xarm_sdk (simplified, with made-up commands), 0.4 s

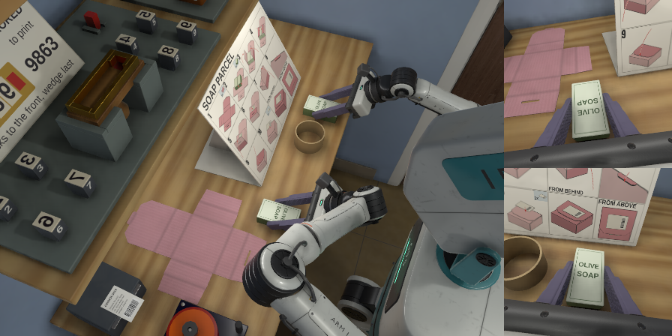R 473 -446 23, 74 8 -67, 11 -99 0, 56. L 435 -69 24, 74 11 -66, 14 -99 0, 56. Base. Camera 262 387 980, 26 -48 -84, -89 -46 -1
right.set_servo_cartesian([473.2, -445.6, 22.9, 180.0, -48.3, 6.1])
right.set_gripper_position(370)
left.set_servo_cartesian([434.6, -69.3, 23.5, -179.9, -48.5, 8.2])
left.set_gripper_position(369)
base.move(0.0, 0.0, 0.0)

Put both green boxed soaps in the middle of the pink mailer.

right.set_servo_cartesian([473.3, -445.3, 25.8, 180.0, -48.4, 6.1])
right.set_gripper_position(337)
left.set_servo_cartesian([434.5, -69.3, 40.8, -179.9, -48.5, 8.2])
left.set_gripper_position(336)
